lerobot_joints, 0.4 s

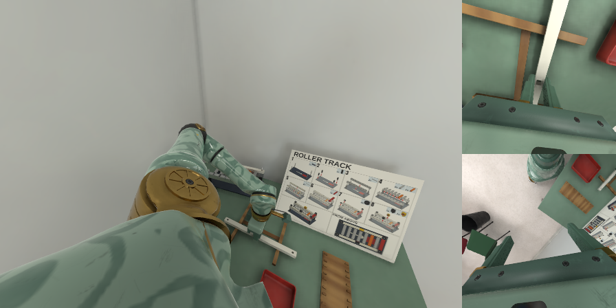R joints 146 35 -99 96 -96 133 -165, 379 -161 1318, 0 0 -100, 0 100 0, 110. L joints 67 83 -100 125 -138 72 -18, 295 379 830, 0 0 -100, -74 -67 0, 17. Torso joints 347. Base. Head 72 32. Camera 91 85 1406, 27 81 -53, 95 -31 0
{"right_j1.pos": 146.2, "right_j2.pos": 35.0, "right_j3.pos": -98.9, "right_j4.pos": 96.2, "right_j5.pos": -96.0, "right_j6.pos": 133.0, "right_j7.pos": -165.0, "right_grip.pos": 100, "left_j1.pos": 67.0, "left_j2.pos": 83.2, "left_j3.pos": -100.0, "left_j4.pos": 124.9, "left_j5.pos": -137.8, "left_j6.pos": 71.6, "left_j7.pos": -18.1, "left_grip.pos": 16, "t1.pos": 347.3, "forward.pos": 0.0, "left.pos": 0.0, "turn_left.pos": 0.0, "pan.pos": 71.7, "tilt.pos": 31.7}

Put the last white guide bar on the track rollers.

{"right_j1.pos": 146.2, "right_j2.pos": 34.9, "right_j3.pos": -98.9, "right_j4.pos": 96.3, "right_j5.pos": -96.0, "right_j6.pos": 133.0, "right_j7.pos": -164.9, "right_grip.pos": 100, "left_j1.pos": 70.8, "left_j2.pos": 90.1, "left_j3.pos": -95.8, "left_j4.pos": 128.4, "left_j5.pos": -132.7, "left_j6.pos": 77.6, "left_j7.pos": -26.3, "left_grip.pos": 0, "t1.pos": 347.3, "forward.pos": 0.0, "left.pos": -0.1, "turn_left.pos": 0.0, "pan.pos": 71.7, "tilt.pos": 31.7}
